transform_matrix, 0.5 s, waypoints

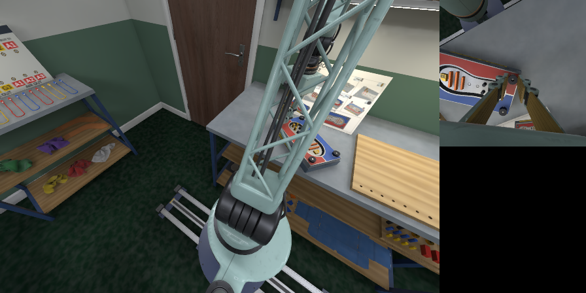R 86 -544 95, 0 0 -100, 83 -55 0, 27. Base. Camera 23 147 595, 36 -52 -77, -83 -56 0
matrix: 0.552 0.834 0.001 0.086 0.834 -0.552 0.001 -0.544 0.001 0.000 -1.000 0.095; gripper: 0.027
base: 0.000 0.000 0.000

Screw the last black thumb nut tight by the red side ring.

matrix: 0.552 0.834 0.001 0.085 0.834 -0.552 0.001 -0.544 0.001 0.000 -1.000 0.089; gripper: 0.000
